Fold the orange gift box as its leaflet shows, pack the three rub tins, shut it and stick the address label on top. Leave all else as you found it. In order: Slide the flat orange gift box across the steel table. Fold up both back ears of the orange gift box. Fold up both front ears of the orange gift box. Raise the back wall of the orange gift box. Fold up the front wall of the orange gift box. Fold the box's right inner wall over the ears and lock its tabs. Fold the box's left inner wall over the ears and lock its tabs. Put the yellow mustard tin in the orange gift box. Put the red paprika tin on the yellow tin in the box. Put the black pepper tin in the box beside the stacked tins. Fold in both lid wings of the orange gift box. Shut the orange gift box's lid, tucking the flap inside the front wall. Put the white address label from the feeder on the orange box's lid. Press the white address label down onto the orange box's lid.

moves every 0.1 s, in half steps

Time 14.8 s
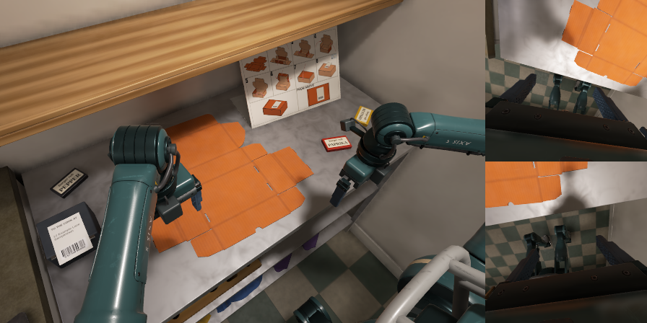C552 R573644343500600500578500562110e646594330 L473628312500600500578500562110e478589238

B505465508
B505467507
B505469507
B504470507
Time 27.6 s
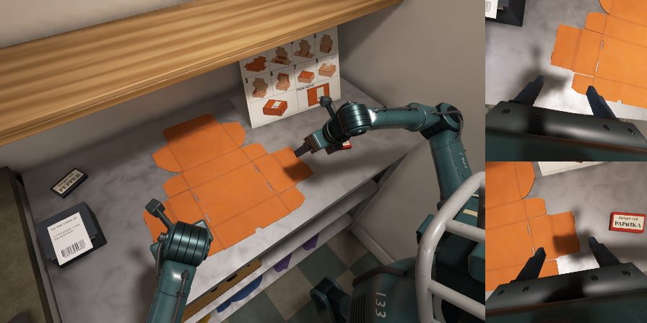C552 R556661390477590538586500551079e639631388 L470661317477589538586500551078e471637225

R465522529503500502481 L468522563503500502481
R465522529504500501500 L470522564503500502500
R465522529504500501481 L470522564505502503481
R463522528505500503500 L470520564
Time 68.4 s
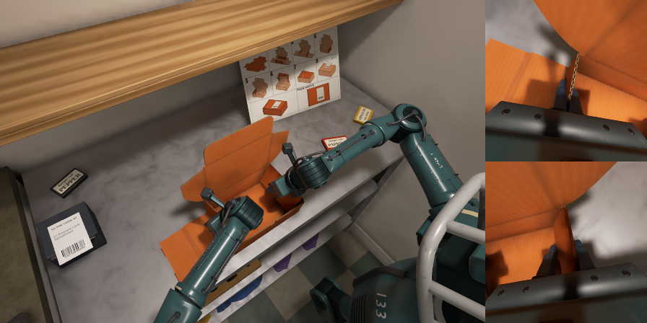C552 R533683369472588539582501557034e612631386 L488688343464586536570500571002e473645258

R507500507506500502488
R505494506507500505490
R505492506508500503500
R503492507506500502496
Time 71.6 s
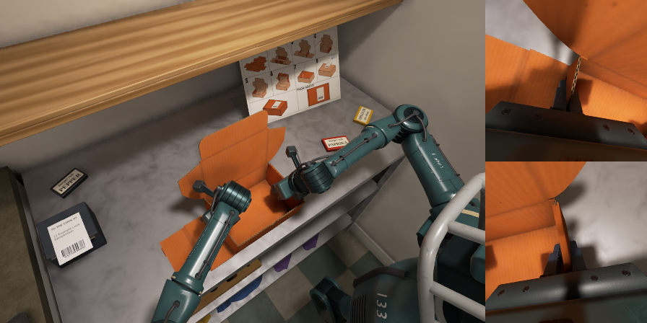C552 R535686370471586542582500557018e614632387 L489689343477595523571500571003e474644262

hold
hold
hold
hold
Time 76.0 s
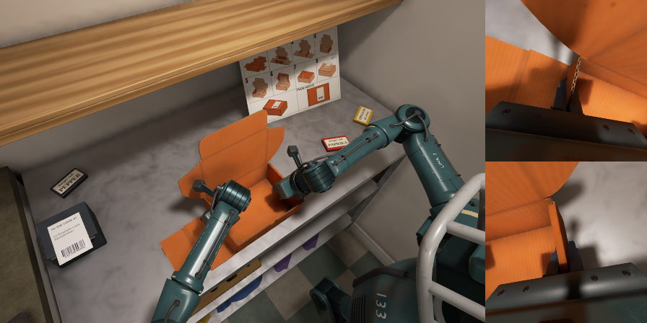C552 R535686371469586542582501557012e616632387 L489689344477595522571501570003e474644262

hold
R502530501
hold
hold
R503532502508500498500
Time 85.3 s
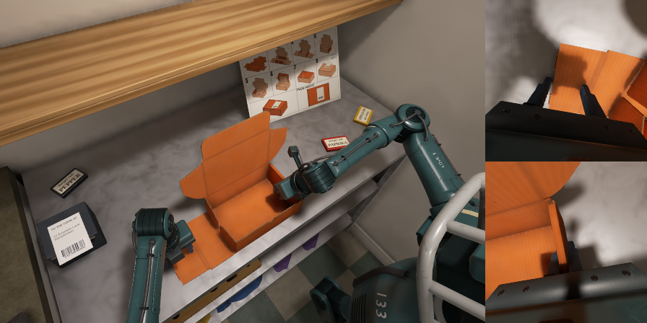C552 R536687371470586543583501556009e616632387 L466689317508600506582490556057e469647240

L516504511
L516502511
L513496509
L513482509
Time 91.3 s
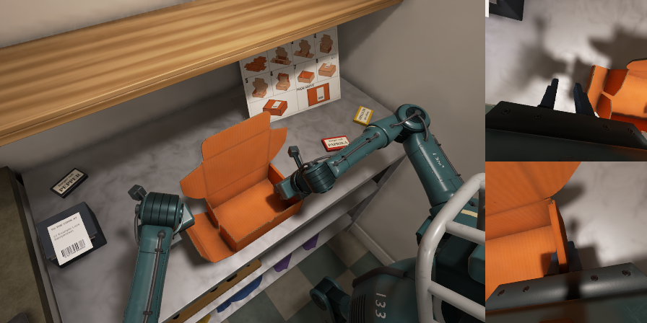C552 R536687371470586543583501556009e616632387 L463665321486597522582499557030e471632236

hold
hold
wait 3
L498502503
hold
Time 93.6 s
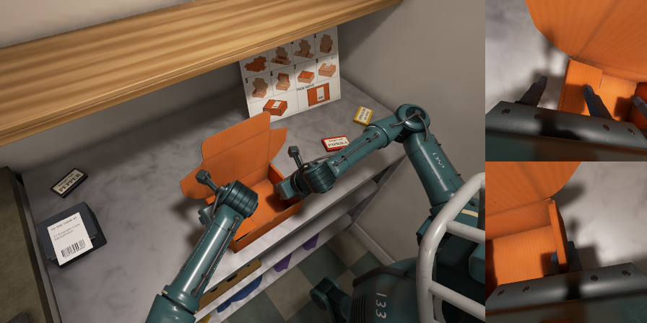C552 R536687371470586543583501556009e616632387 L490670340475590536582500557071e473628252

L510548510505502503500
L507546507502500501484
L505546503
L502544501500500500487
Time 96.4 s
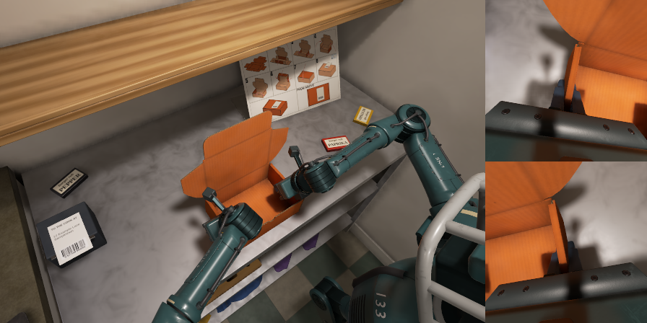C552 R536687371469585542583502556009e616632387 L490683340469585543582501557008e472635250

L498510499501500498510
L498516499501500498504
L496520499e499500497
L497524498500500500500e499502497
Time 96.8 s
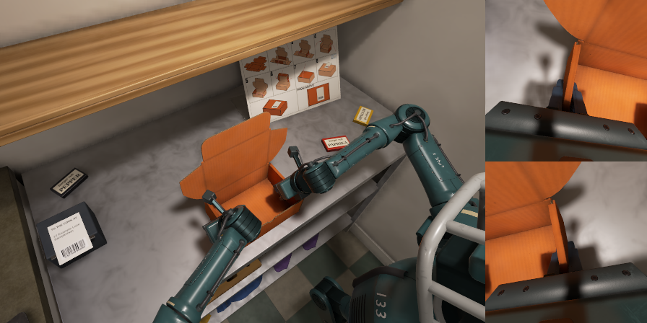C552 R536687371470586542583501556009e616632387 L490685340470585544582500557013e471636250

L496526499
L497530498
L497532498
hold
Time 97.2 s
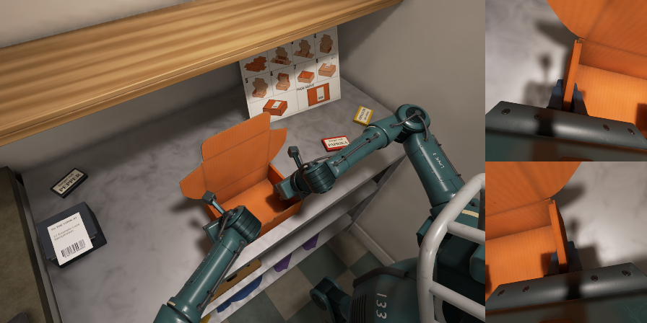C552 R536687371470586542583501556009e615632387 L490686340470585543582500557013e471636250

hold
hold
L496524499
L494522498501500503496
L494520498
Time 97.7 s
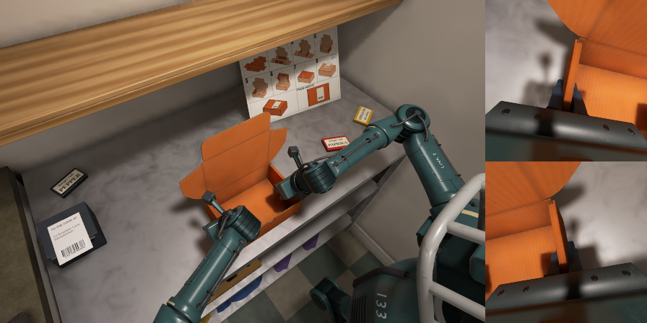C552 R536687371470586542583501556009e616632387 L490686340471585543582500557013e471636250

L494520498501500503496
hold
hold
L496522499501502503497
L496524499
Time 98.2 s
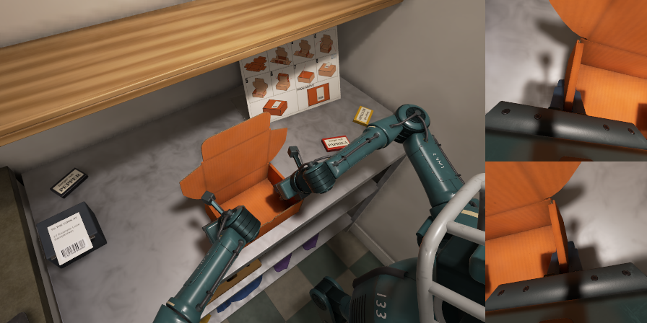C552 R536687371470586542583501556009e616632387 L490686340471585543582500557009e471636250

L496528499
L496530499
hold
L496530499501500503503
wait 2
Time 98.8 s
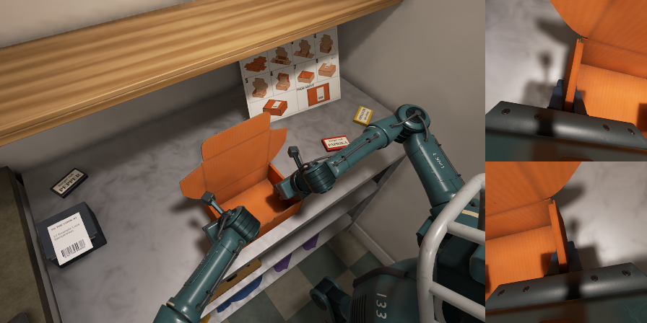C552 R536687371470586542583501556009e616632387 L490687340471586543582500557012e471636250

hold
hold
hold
hold
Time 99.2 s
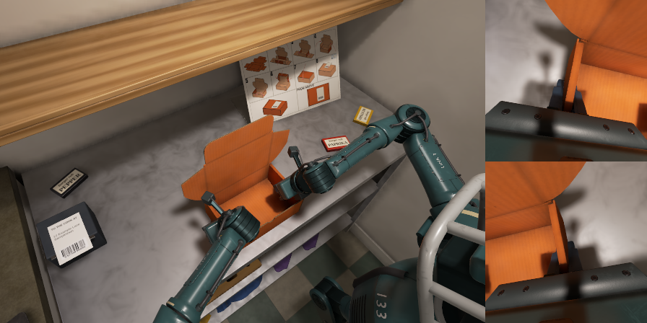C552 R536687371470586542583501556009e616632387 L490687339471586542582500557012e471636250

hold
R501516503504500501506 L496522502502500501504
R501512503504500501511 L496514502502500501514
R501504503503500499500 L496502502499500502500
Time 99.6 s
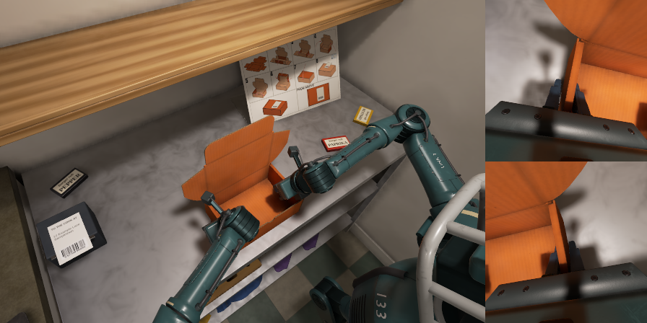C552 R536686371470586542583501556018e616632387 L490687339472586542582499557025e471636250

R500494500501500498516 L499486502497500501514
R501478498499500497500 L502460497495500497500
R503458495497500498517 L507438490492500494515
R508436491490500493500e507466493 L504424481487500491500
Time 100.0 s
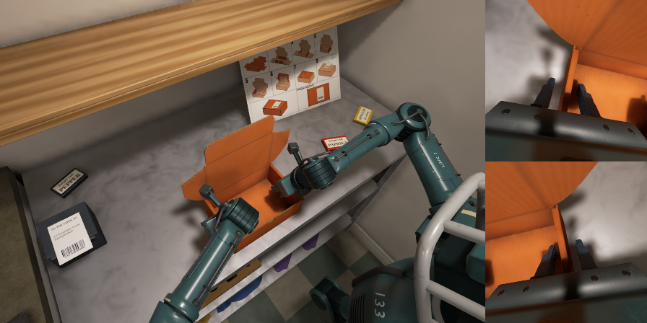C552 R536683370472587541582500557038e616630387 L490681339474588539582500557043e472633250

R515424496482500487507e513460492 L497420469485502487508
R529426511482500487500 L481428450494504488500
R546440532487502491500 L467444436504504491504
R560458554492502494500 L462458432510504492500
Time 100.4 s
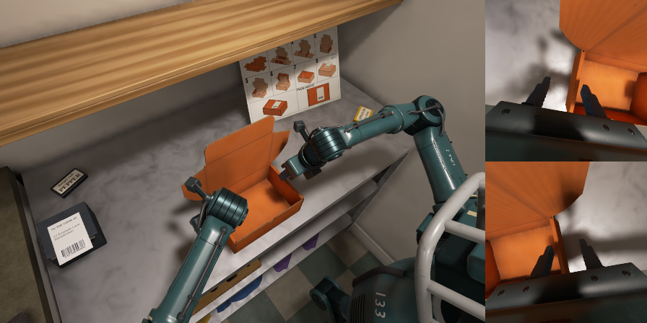C552 R543667372479593530583500556050e622624386 L487664329482592534583496555059e472629240

R569474569 L465468442512504496500e500506415
R574492576498506499500 L478480465e502504445
R579506576497512498506 L490492483503502499500
R579516576494522498500
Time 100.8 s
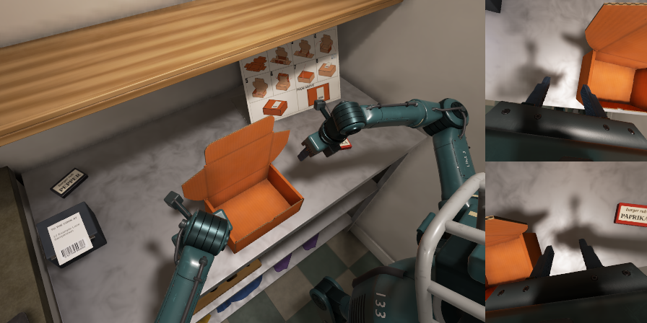C552 R558664387482594528585501553053e640627387 L482659320485590540585491552059e472630228

R577520575490530500506 L498502499
R575520574490534500500e565520491
R578520574490534498504e557516488
R580520575490536498500e552518488
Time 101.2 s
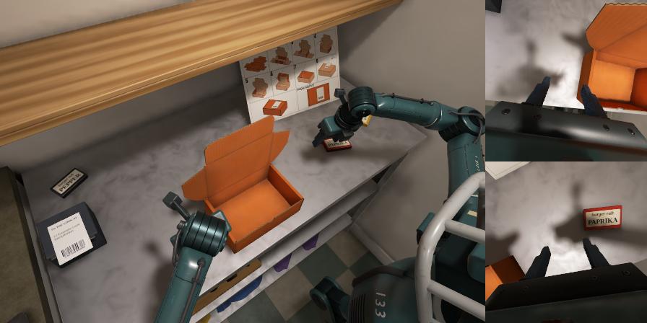C552 R575668404488596524595504531063e654632386 L482659320485590540585491552059e472630228

R578522574488536499504
R577522575490534500500
R576520572491534499504
R576520572490534498500
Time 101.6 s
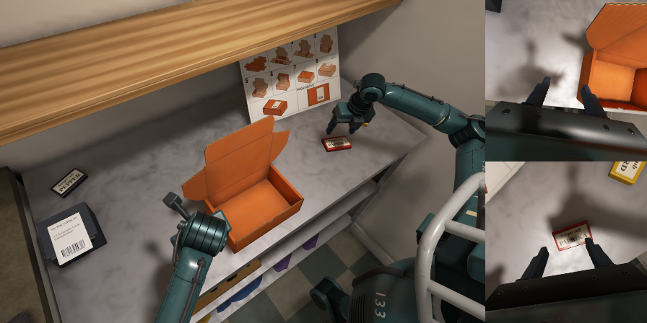C552 R591672420493598519600506506071e663637383 L482659320485590540585491552059e472630228

R576520572488534499504 L500500500
R575520571490534500500
R576520572491534499504e503500499
R575520571490534498500
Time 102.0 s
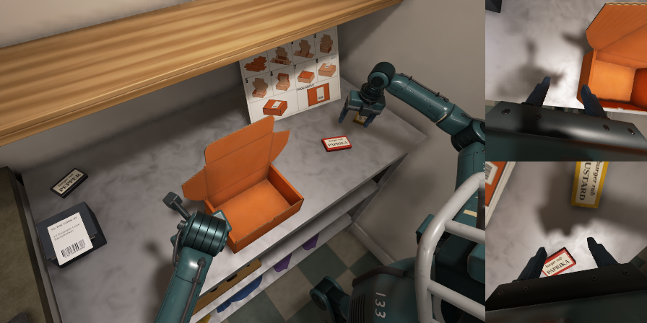C552 R608676435497599511598505480079e665639382 L482659320485590540585491552059e472630228

R574518573490534500505
R572520572490532500500
R568518567491530499500
R551514553494524498500
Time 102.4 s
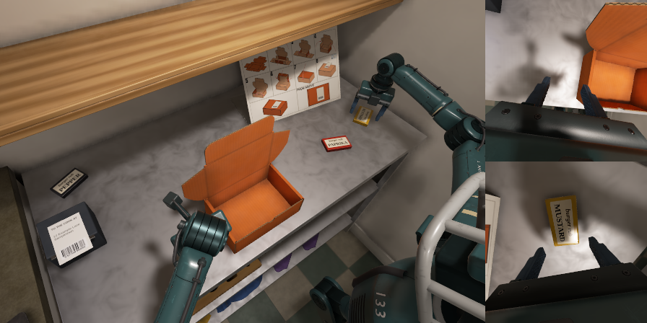C552 R624680451499600503590502457084e660639385 L482659320485590540585491552059e472630228

R534508536497516498500
R515502517498508499500
R504500505
hold
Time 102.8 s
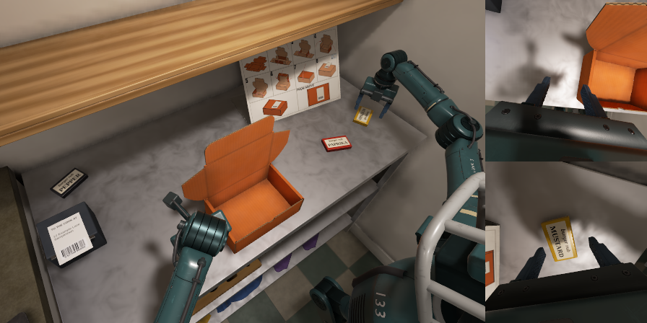C552 R628681455499600500586501450084e656639386 L482659320485590540585491552059e472630228

hold
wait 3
L501500498
hold
hold
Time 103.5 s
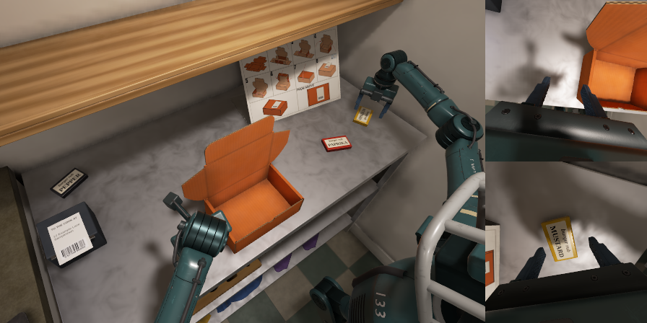C552 R628681455499600501586501450084e656639386 L482659320485590540585491552059e472630228

hold
R497508505
R493516510498500499486
R490528510
R493534507500500500473
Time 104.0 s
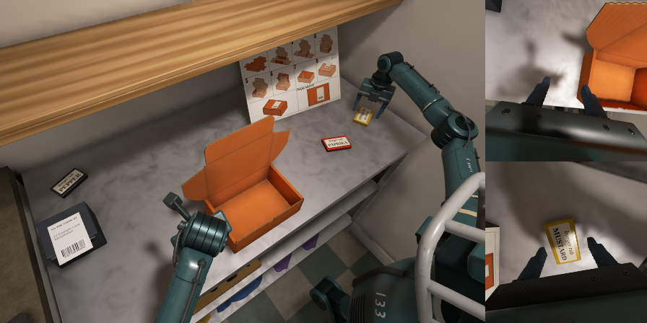C552 R627685457500600500586500450075e653640387 L482659320485590540585491552059e472630228

R498528503
R502516501500500500479
hold
R500506500
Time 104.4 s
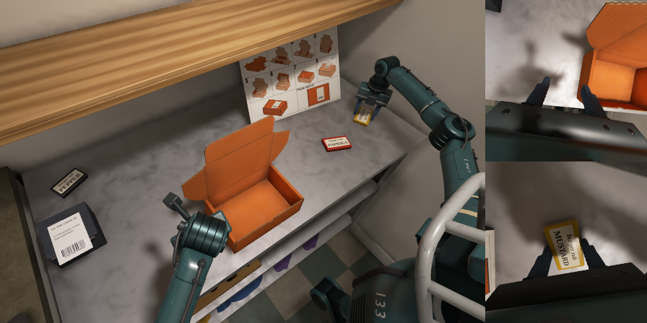C552 R626688457500600500586500450055e653641387 L482659319485590540585491552059e472630228

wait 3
R500502500
R497492498
R491480492500496500500
R476470471500486500500e519482494
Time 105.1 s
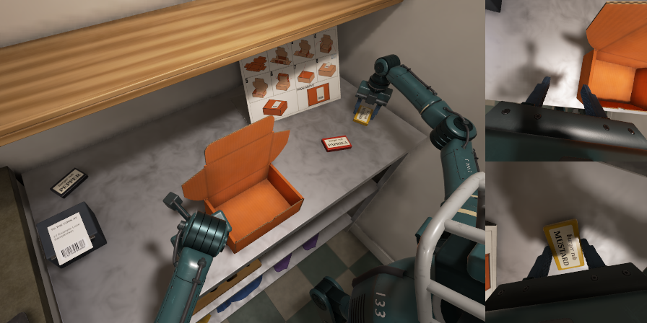C552 R625686456500600500588500452055e653641387 L482659320485590540585491552059e472630228

R458468449500476500500
R443474431500470500500
R433480424500466500500
R428480418497462501500
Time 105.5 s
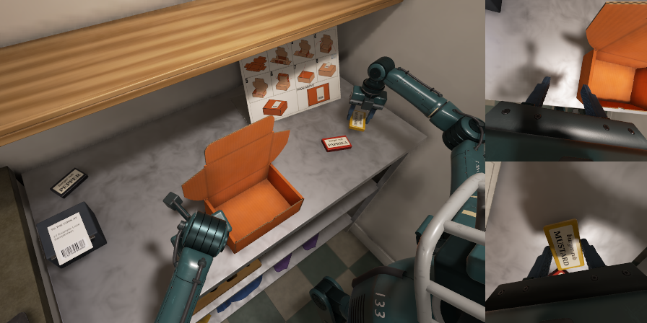C552 R612680441500600501596500473055e660639385 L482659320485590540585491552059e472630228

R429480417497462501500
R429482417497462501500
R426482417499462502500e491490503
R426482417499462502500e481486506
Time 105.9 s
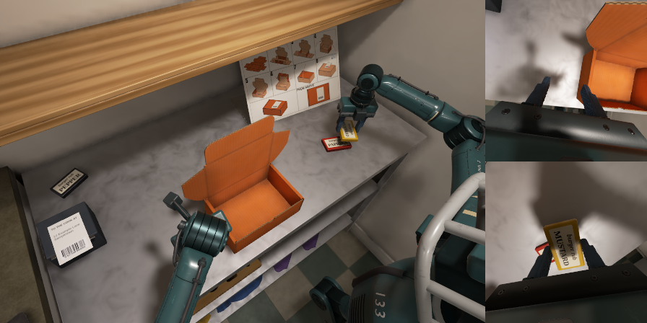C552 R597676423500600501600500501055e660638384 L482659320485590540585491552059e472630228

R428480418499462502500e475484507
R428480418497462501500e467486509
R424480416497462501500e459484510
R425482419500462500500e452482510
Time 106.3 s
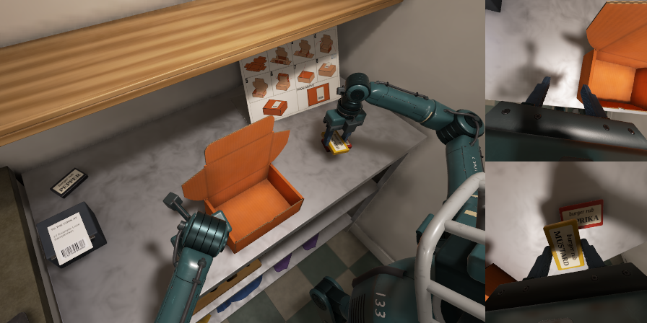C552 R582672405500600500596500529055e654635386 L482659320485590540585491552059e472630228

R425482422500462500500
R421484421499464502500
R420484423499468502500
R423484422499476502500
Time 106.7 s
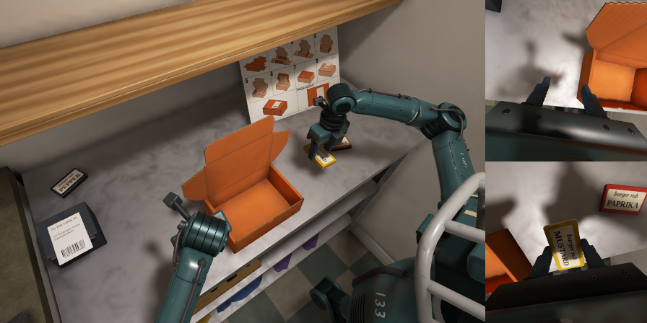C552 R567669390500600501586500550055e640631388 L482659320485590540585491552059e472630228

R424484423500484500500e423476498
R421484421e418472492
R419484424e414474487
R415486429499500502500e410480482
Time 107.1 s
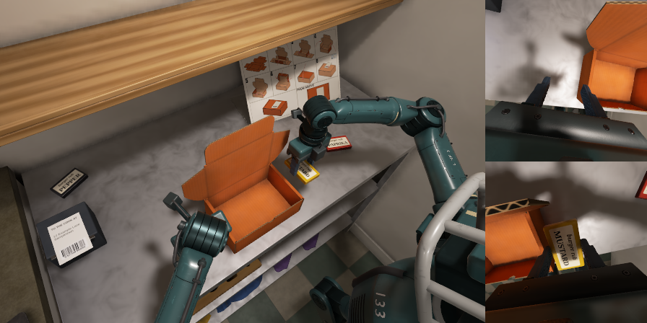C552 R548666372501600501583499556055e623626387 L482659320485590540585491552059e472630228

R412490437e409484476
R409496445e407488469
R411500453e410492465
R427502464e430496468
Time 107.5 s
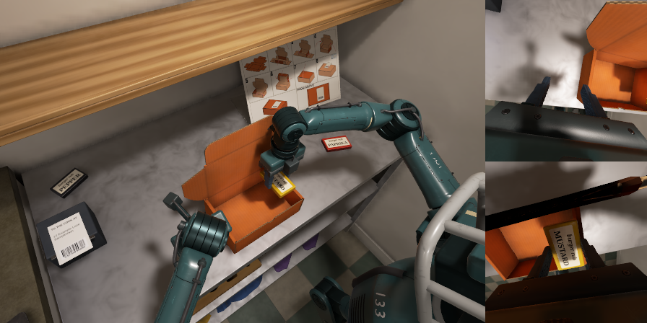C552 R530665361501600500582499557055e603623380 L482659320485590540585491552059e472630228

R452502479
R475500490
hold
hold
hold
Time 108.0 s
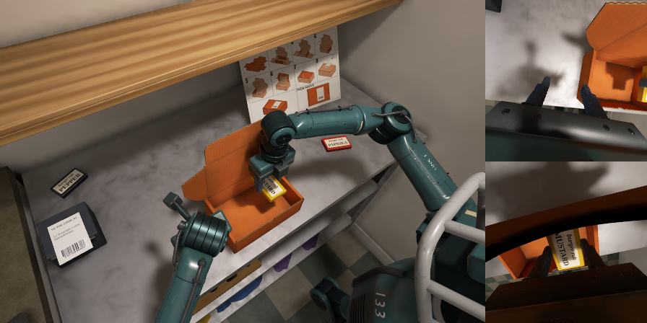C552 R525665359500600500583500556055e597623377 L482659320485590540585491552059e472630228

hold
R502516501
R502536501
R500564500
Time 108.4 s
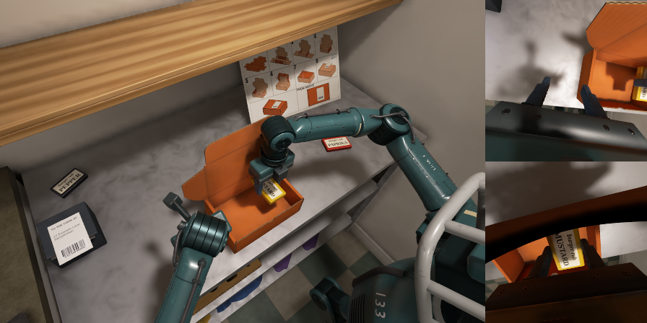C552 R525669359500600500583500556055e597625378 L482659320485590540585491552059e472630228

R501582498500498500500
R503582499
R503566499e500526507
R500542500e502512504
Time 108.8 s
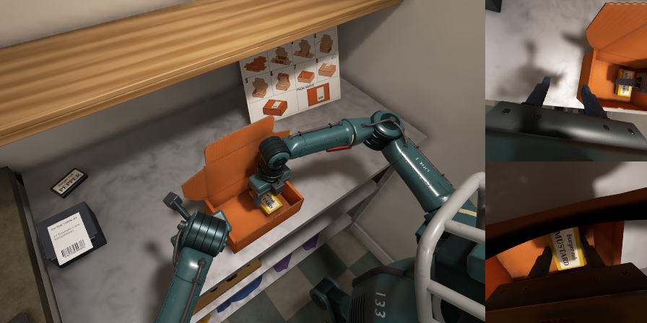C552 R525686359500600500582500557055e597632380 L482659320485590540585491552059e472630228

R500524500500500500510
R500510500500500500504
R500506500500500500509
hold
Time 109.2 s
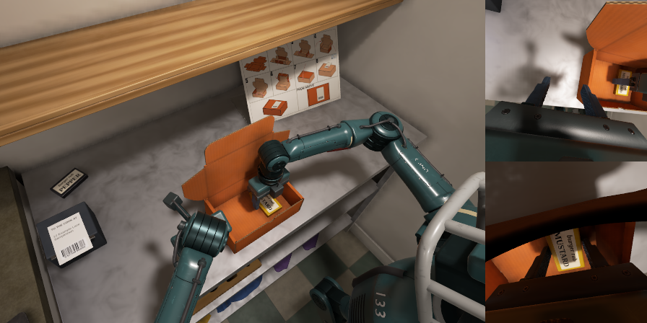C552 R525688359500600500582500557062e597633381 L482659320485590540585491552059e472630228

R501496498
R500478500
R500458500
R502432501
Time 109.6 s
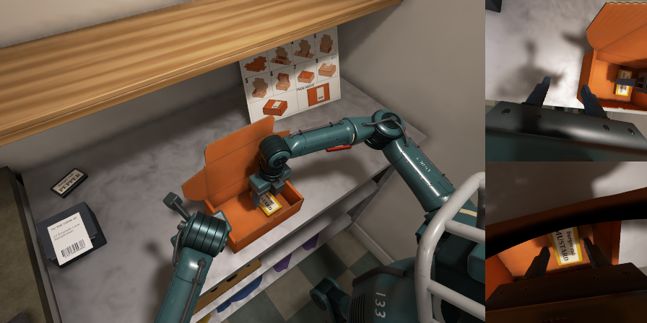C552 R525682359500600500582500557066e597631380 L482659320485590540585491552059e472630228

R507416505
R523416516
R546426529
R565444543498498499500e565474518
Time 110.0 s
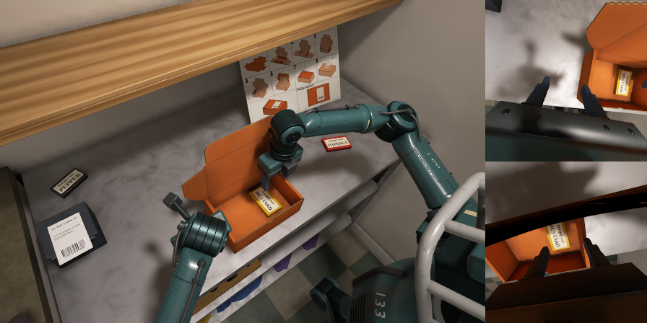C552 R532665363500600500582500557066e602625381 L482659320485590540585491552059e472630228

R577462554498494499500
R582488561500482500500
R584510568500470500505
R580524570499458497500
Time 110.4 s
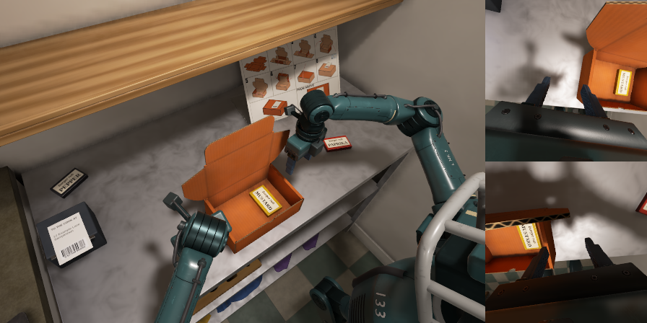C552 R550664376499600500571501570071e620625386 L482659320485590540585491552059e472630228

R579530572499452497500
R580530570499448497500e584526509
R580530570500448500506
R579530572500448500500
